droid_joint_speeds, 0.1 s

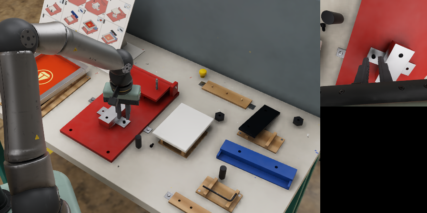R joints -82 34 -48 114 34 47 135, 367 321 55, -1 0 -100, -86 51 1, 17. Torso joints 499. Base. Camera 77 -659 1121, 28 65 -71, 92 -39 0

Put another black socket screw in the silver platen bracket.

[-0.02, -0.43, -0.01, -0.23, -0.71, 0.47, -0.78, 0.84, -0.001, 0.000, 0.000, 0.00]
